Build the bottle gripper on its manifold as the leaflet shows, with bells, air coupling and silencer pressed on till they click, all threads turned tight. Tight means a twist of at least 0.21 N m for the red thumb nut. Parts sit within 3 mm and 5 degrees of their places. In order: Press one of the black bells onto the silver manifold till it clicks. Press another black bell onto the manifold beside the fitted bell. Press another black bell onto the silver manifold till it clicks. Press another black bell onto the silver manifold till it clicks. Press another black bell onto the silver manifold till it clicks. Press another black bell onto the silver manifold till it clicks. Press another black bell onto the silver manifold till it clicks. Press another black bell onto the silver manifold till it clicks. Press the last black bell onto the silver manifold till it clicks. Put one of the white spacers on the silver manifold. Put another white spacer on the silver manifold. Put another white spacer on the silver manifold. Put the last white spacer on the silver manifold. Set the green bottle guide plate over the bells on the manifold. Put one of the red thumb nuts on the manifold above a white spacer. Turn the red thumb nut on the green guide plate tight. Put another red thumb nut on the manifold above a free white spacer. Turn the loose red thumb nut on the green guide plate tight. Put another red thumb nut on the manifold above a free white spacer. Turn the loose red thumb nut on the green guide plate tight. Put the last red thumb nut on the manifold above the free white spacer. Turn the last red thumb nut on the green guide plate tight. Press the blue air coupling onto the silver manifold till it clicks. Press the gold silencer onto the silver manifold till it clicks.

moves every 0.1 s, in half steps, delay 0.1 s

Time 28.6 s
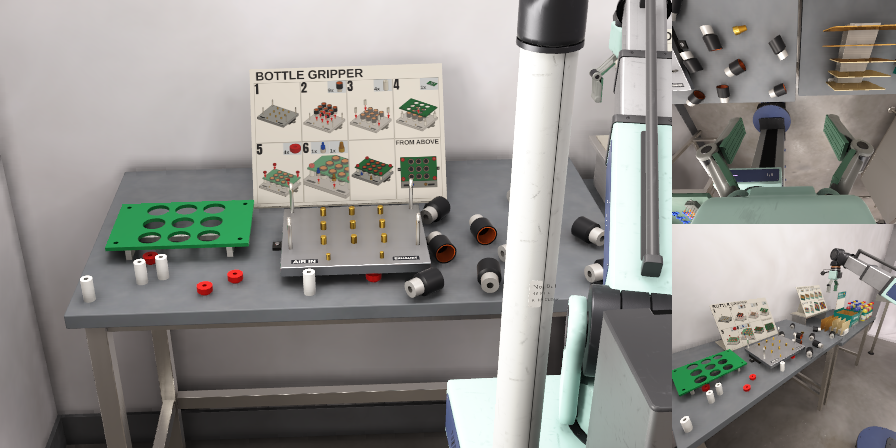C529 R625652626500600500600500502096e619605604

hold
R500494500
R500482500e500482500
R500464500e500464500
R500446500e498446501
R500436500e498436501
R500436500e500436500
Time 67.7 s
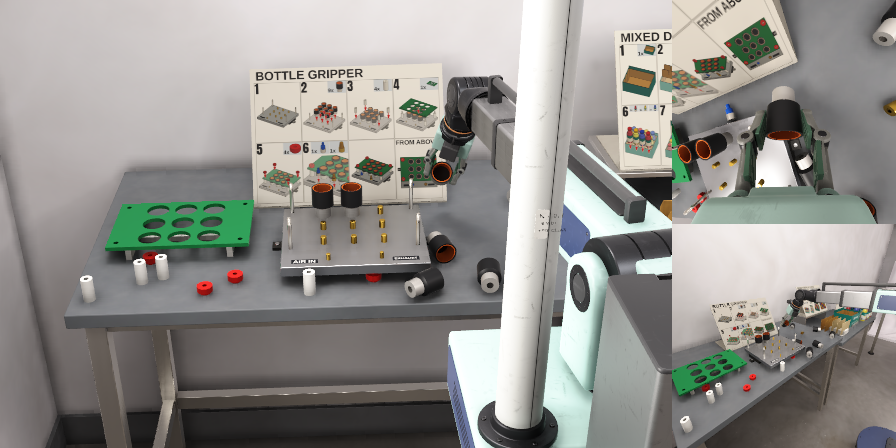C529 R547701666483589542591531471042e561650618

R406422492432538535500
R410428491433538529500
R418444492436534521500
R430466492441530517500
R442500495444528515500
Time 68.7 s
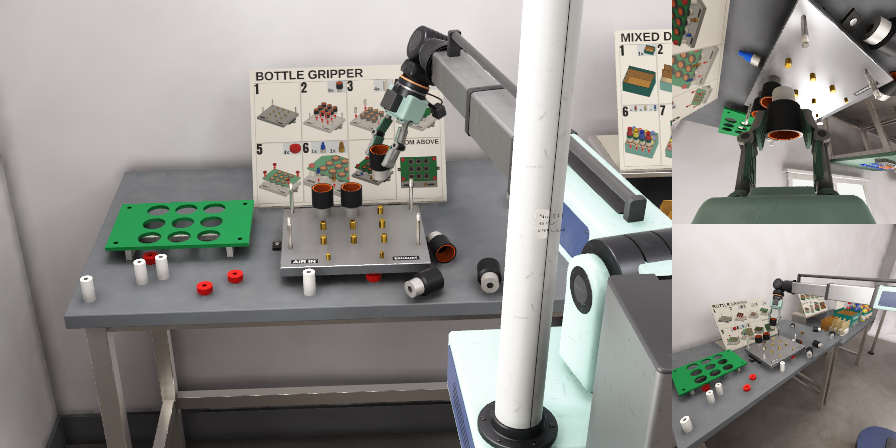C529 R519694664457588479553506416042e548645651

R500560500
hold
hold
hold
hold
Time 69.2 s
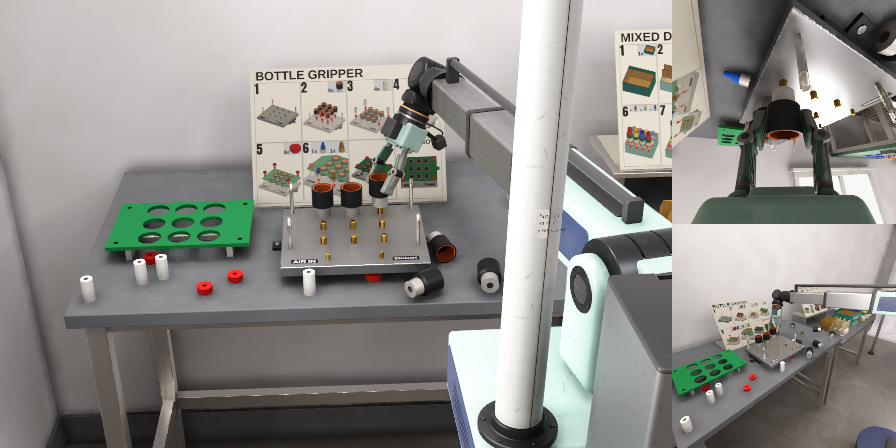C529 R518707664455585474550500414042e549657654

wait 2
R503506500
R503510500
R503514500
R500514500
R500512500
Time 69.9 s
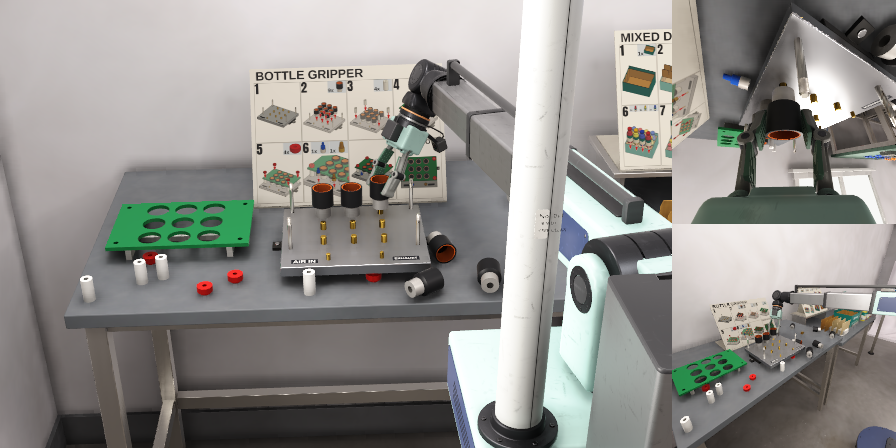C529 R519708664455585474550500414042e549658654

hold
hold
hold
R500508500
R500516500
R500520500
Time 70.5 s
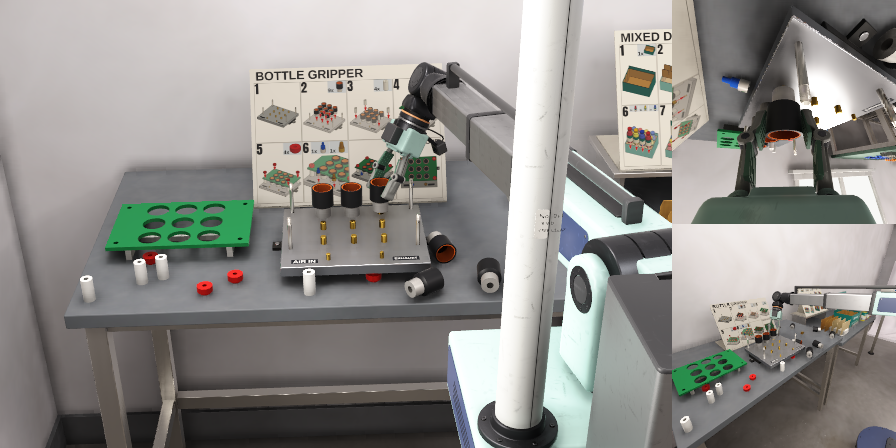C529 R519710664455585474550500414042e549660654

R500518500
R500516500
R500522500
hold
R500520500
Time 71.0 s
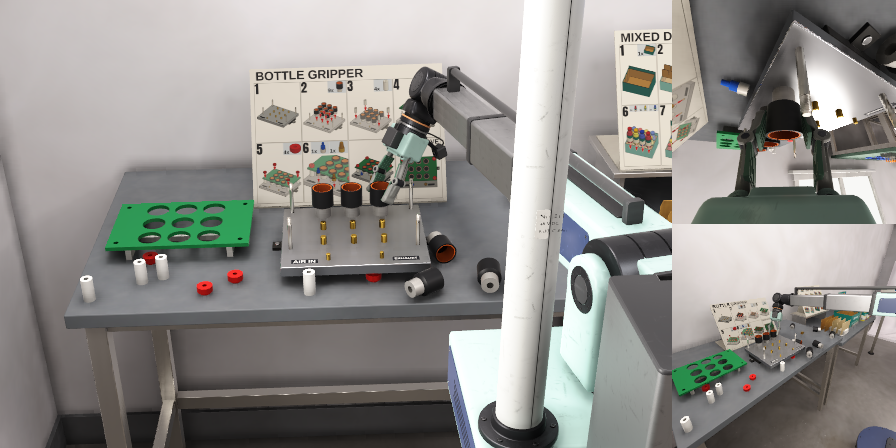C529 R519712664454585474551501414042e550662654

R500506500
R500496500
R500492500
hold
hold
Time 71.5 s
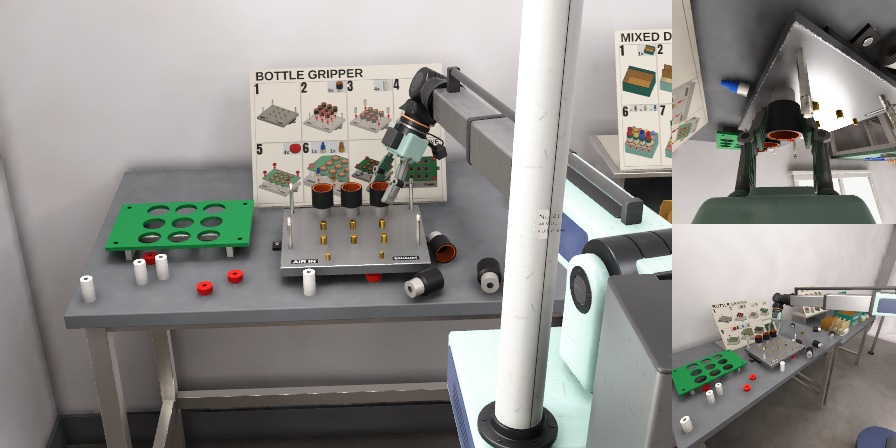C529 R519712664455585474551501414042e550661654

R500496500
R500500500497500500510
R500500500497500500509
hold
hold
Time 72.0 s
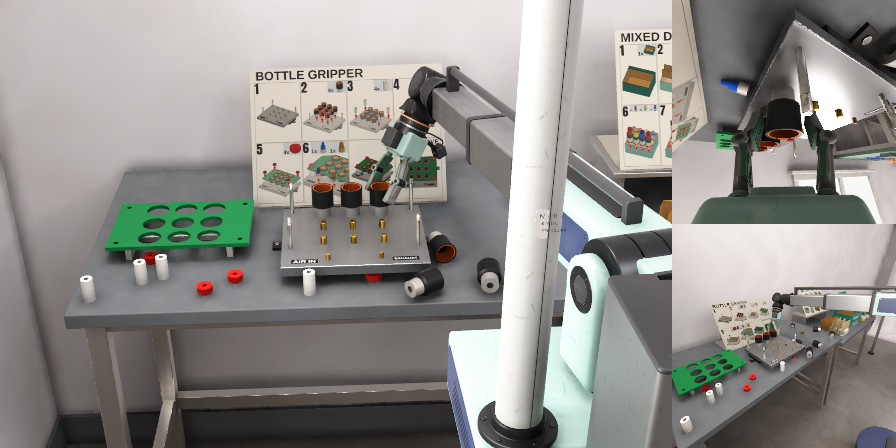C529 R519712664455585474551500414052e549661654

R502498499
R504482502
R508462503
R525450510
R544452517
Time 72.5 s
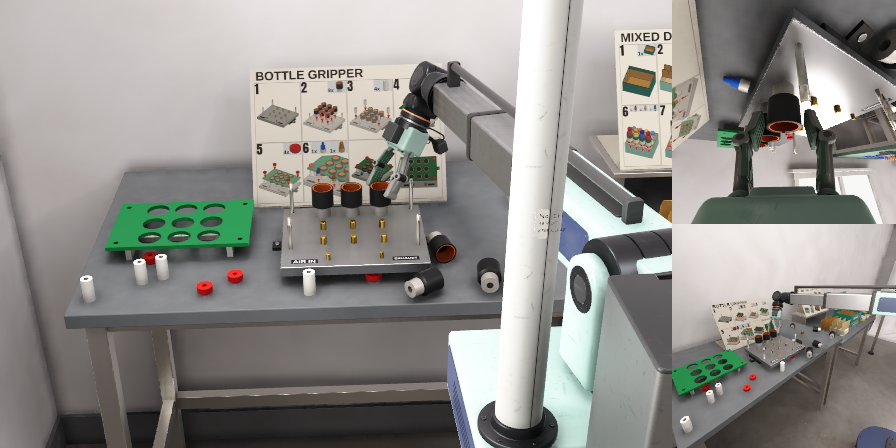C529 R520708664455585474551500414051e550659655

R572472528500498500500
R593494536498496501503
R606514540
R613522542497496503504
R615522540498496501500
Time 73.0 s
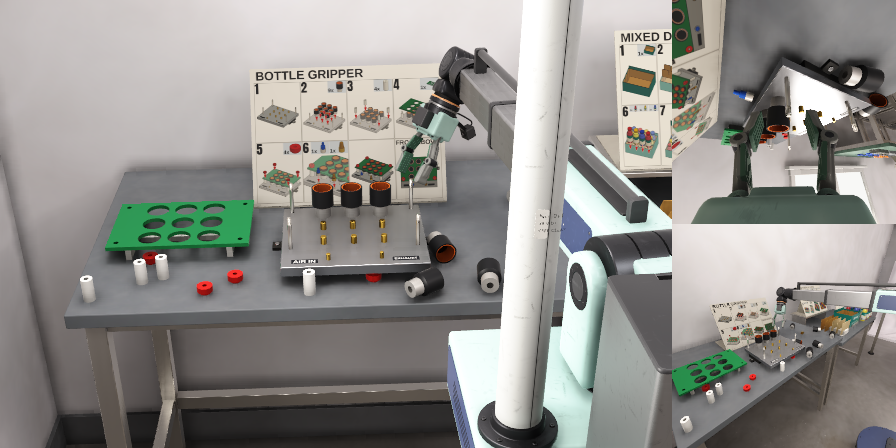C529 R537705671455585472552500415055e563655661

R616522542500494503500
R616522542500494503500
R616522542498494501503
R615522540498496501500
R615522540498496501500
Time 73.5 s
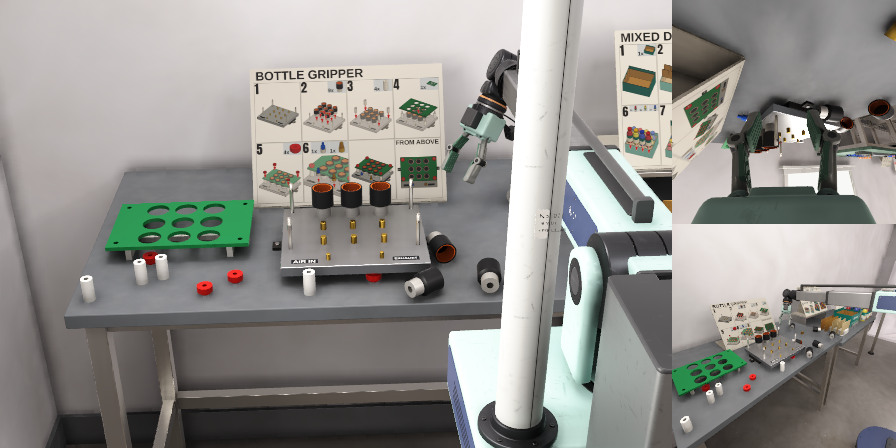C529 R562709679454584470555500417058e586660671

R616522542498496501500
R616522542498496501503
R615522543498496501500
R611520542498496501500
R597518535498496501500
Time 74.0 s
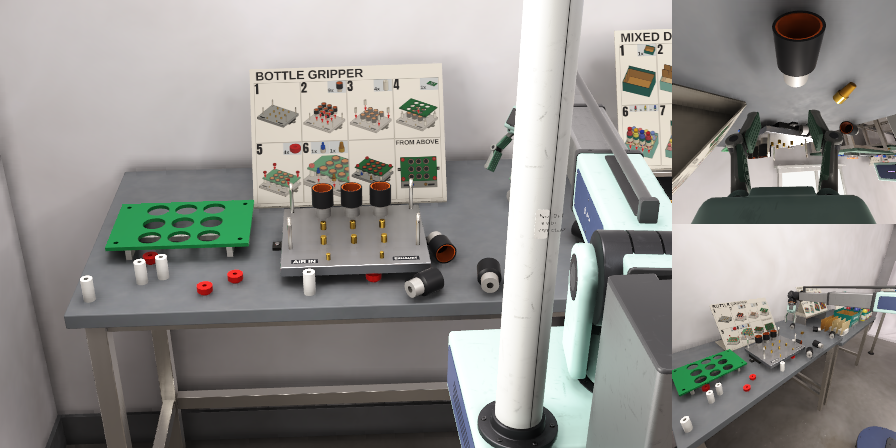C529 R587714688454583468558500418061e608665681

R573514526498496501500
R543510516
R519504507
hold
hold
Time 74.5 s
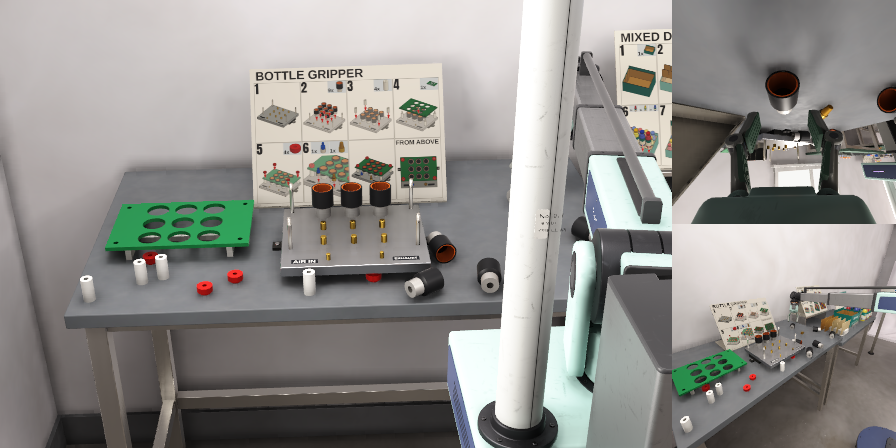C529 R599716692454582466559500420061e622668687

hold
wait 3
R500516500
R500534500
R500552500
R497558500
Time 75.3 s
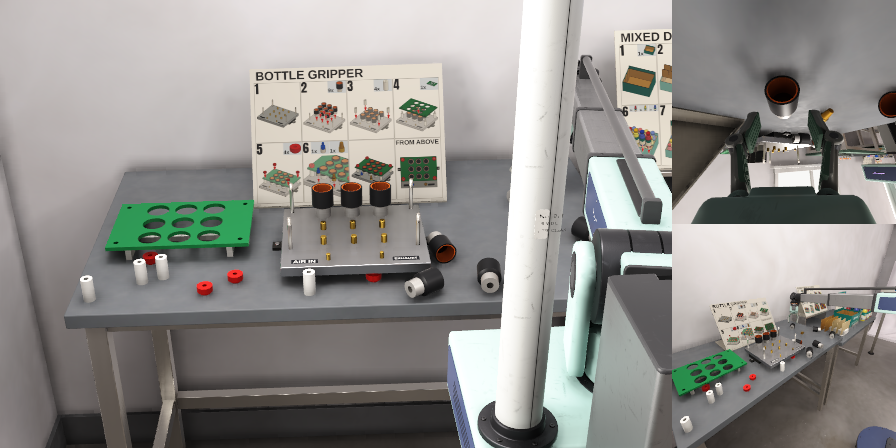C529 R599720692454582466559500420061e622669687

R498546501
R498532501
R500516500
R502506499500500500471
hold
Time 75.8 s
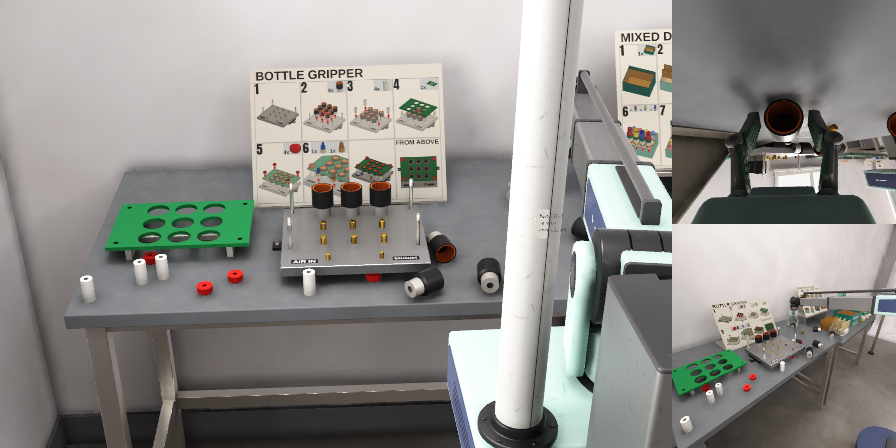C529 R599728692454582466559500420061e621678687

hold
hold
hold
hold
R497496500
R489480496504498502500
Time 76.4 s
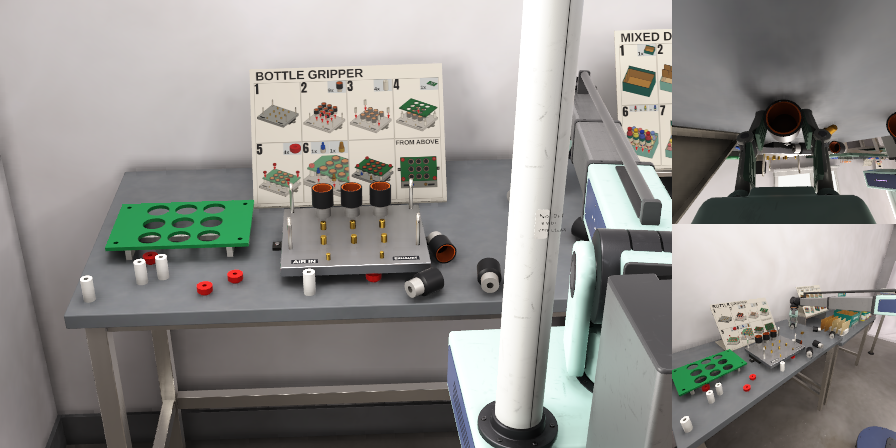C529 R599728692454582466559500420043e621678687

R475462490511494504500
R446448478524488509500
R420444466535484512500
R399444458543480513500
R391444454547476512500
